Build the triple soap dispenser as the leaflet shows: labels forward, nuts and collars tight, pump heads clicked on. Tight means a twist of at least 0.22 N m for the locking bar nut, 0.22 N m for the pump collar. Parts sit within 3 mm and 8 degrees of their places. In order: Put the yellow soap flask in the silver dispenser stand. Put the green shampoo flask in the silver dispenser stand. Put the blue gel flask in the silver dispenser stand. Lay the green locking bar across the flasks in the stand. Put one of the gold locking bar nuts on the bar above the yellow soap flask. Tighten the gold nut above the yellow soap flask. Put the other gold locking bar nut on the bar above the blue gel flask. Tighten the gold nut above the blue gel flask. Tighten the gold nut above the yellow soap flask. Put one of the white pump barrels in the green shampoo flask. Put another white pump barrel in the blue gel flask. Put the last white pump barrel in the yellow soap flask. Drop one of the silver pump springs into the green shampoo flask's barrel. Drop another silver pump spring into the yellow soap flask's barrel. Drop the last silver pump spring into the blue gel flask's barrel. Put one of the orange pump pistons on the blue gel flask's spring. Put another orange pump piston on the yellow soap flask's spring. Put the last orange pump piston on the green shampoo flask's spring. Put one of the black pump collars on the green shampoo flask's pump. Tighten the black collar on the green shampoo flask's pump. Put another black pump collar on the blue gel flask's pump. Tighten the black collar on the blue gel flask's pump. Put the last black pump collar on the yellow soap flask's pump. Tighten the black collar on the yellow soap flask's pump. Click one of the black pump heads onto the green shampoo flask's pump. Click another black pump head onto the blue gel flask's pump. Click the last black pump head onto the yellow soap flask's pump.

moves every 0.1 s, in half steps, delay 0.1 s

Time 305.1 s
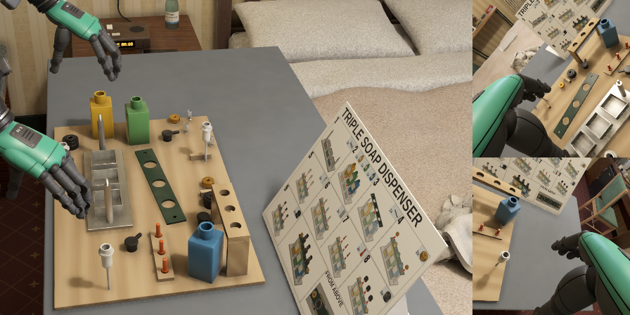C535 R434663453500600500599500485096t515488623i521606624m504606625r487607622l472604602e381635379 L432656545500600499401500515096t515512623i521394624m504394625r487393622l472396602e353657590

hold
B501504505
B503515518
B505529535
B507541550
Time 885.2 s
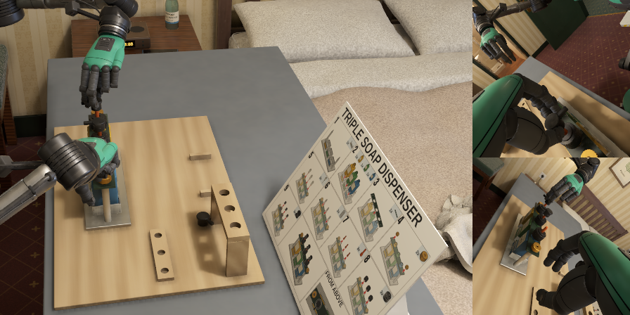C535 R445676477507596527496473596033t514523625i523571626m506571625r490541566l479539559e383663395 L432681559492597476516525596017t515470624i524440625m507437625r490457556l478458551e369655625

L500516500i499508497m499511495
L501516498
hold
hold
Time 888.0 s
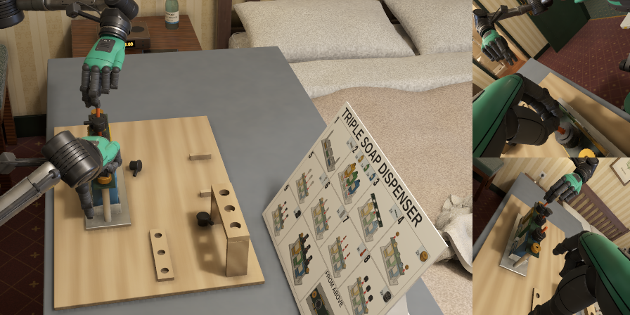C535 R446677480506596526497474597058t515497625i515596626m506544575r490541566l479539559e384663396 L432681559491597475516526595000t515456622i524445624m505446624r490460560l479461554e368656626

R512518578492506516500t500510500i500490500 L483476550499482497500i500491501m501492502r500500504l500500503
R514522591493508519500t500511500i500488500 L476478569498476495500i499497500m501497500l501500502
R516524600492508520500t500512500i500489500 L470488584498470495500r500500502e414502545
R515526602491508522500t500510500i500490500e567502571 L468494594499466493500t500500501l500500501e399502543
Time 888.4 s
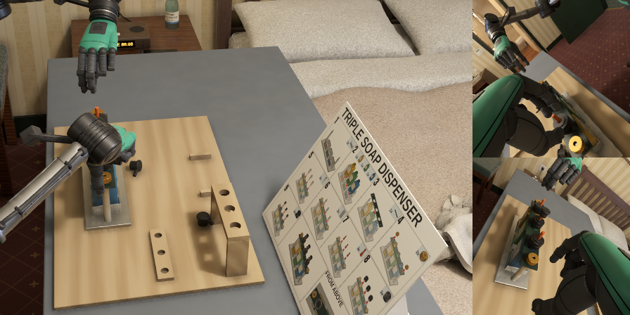C535 R448681497494598521505479598036t515511625i515580626m506544575r490541566l479539559e396666405 L428677571499596474502526596022t514472624i525435626m506435626r490460565l479461559e359656632

R515526602492510520500t500508500i500495500e560498576 L466498597499464493500i499501500e397506539
R516526600493510521500t500500499i500496499e554500579 L466496597499464493500t500499500m500501499
R515534598493508521500t500498500i500499500e549506584 L467498586499466493500m500501500
R518540597494508520500t500500499i500499500e542506585 L473498574500472496500
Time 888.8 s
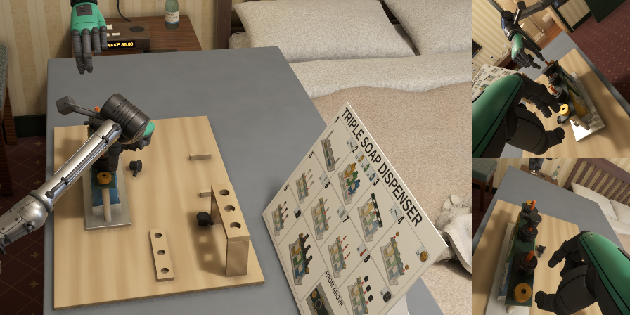C535 R451687518479596515513487598025t515518624i516573625m506544575r490541566l479539559e410666421 L422676591511596474478528593021t515471624i524435626m506435625r490460566l478461560e337657639

R517546594494510520500t500510499i500491499m500500498r500500498l500500499 L481500555499480497500
R518550592496510521500t500501500i499500500m500500499r500499500l501500500 L488500537501486498500
R517554590496508521500t499500500m500500501 L493500519501492498500
R516554587497508519500m500500501r500500501l500500501 L496498507
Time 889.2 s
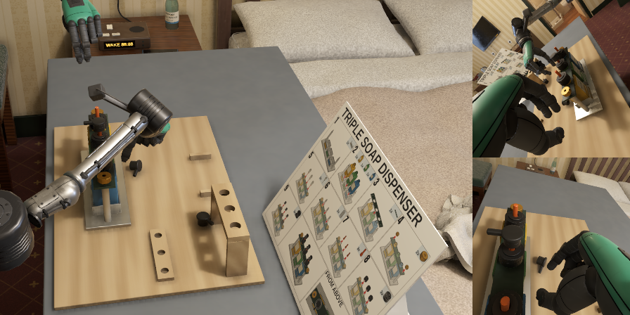C535 R454697538465593513521494598020t515522624i515570625m506544573r490540566l479539559e418668440 L419676602517596476465528589020t515471624i524436626m506436626r490460566l478461560e325658641

R514552577498508517500i500501500 L499498502
R511544566497508514500
R508532549499506511500
R506522532499504506500
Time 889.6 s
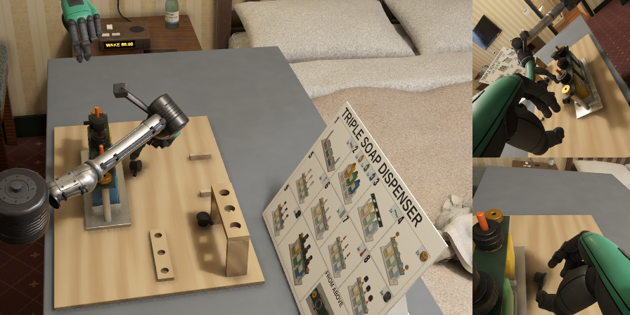C535 R456706554454588512526500597023t515520624i515573625m506544574r490540566l478539560e420672459 L419676603517596476465529589020t515471624i524436626m506436626r490460566l478461560e324658641

R502512517501502503500
hold
hold
R501500498
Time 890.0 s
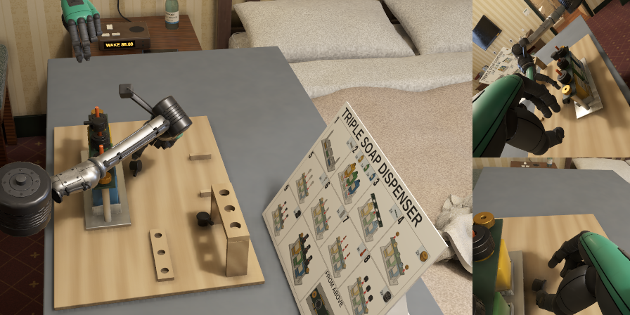C535 R456709557452587513527500596023t515521624i515573625m506544574r490540566l478539560e419673465 L418676603517596476465529589020t515471624i524436626m506436626r490460566l478461560e324658641

hold
R500502500
R497510501e502498496
R492520503
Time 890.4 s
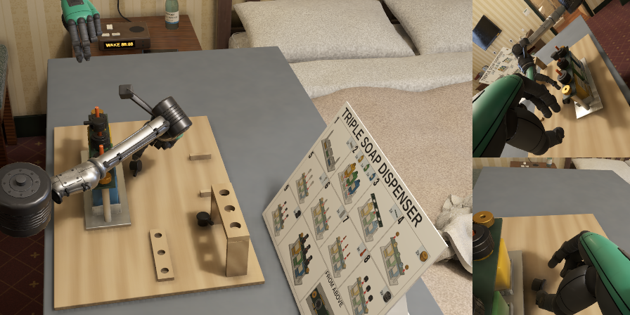C535 R456709557452587513527500596023t515521624i515573625m506544574r490540566l478539560e419673465 L419676603517596476465529589020t515471624i524436626m506436626r490460566l478461560e324658641

R489530503500502500500
R487538504
R486538502
R487530503
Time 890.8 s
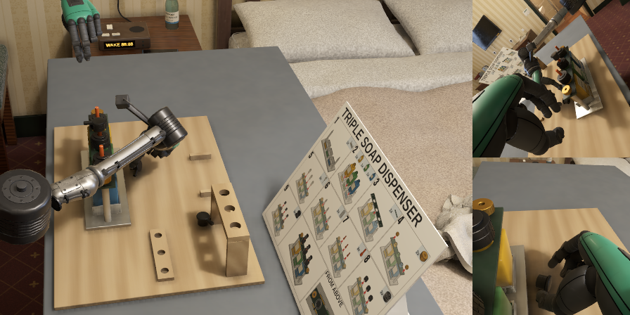C535 R454716558452587514528500596023t515521624i515573625m506544574r490540566l478539560e419676464 L419676603517596476465529589020t515471624i524436626m506436626r490460566l478461560e324659641

R492522503
R495514502
hold
hold
